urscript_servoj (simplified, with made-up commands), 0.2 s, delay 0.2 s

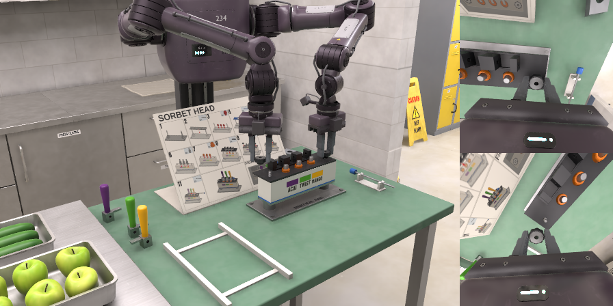R joints 103 4 -114 85 -68 14 -156, 477 23 167, 0 0 -100, 55 84 0, 31. L joints 99 57 -117 112 -70 -3 158, 421 263 128, 0 0 -100, -25 97 0, 30. Torso joints 853. Base. Camera 1497 -428 604, -88 31 -36, 34 94 -2
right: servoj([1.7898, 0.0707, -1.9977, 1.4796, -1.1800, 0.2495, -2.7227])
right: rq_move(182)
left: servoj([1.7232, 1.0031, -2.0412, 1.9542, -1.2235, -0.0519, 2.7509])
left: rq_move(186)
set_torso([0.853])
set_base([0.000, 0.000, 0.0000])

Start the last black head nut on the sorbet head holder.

right: servoj([1.8100, -0.0171, -1.9793, 1.4042, -1.1979, 0.2964, -2.7598])
right: rq_move(212)
left: servoj([1.7224, 1.0037, -2.0413, 1.9553, -1.2218, -0.0539, 2.7515])
left: rq_move(214)
set_base([0.000, 0.000, -0.0002])
